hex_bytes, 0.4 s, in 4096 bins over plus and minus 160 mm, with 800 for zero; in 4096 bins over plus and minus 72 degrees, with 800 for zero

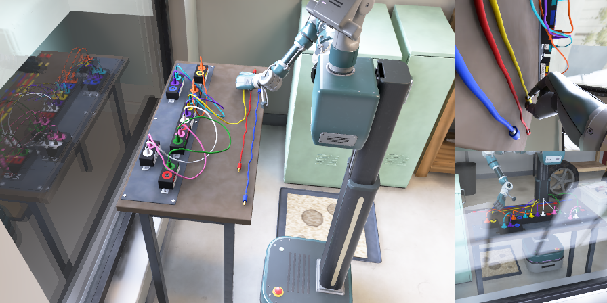R 79 1108 1600, 2 64 76, -100 -4 6, 0, tips 14 37 123, 16 60 126, 7 44 70, -10 40 62, -21 39 56. Base. Camera 1120, 0 69 73, 100 0 0

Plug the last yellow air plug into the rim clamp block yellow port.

7FB8027FD800800800FFF8008008008008008008018027D08028007DE7F97FE7EC800800800
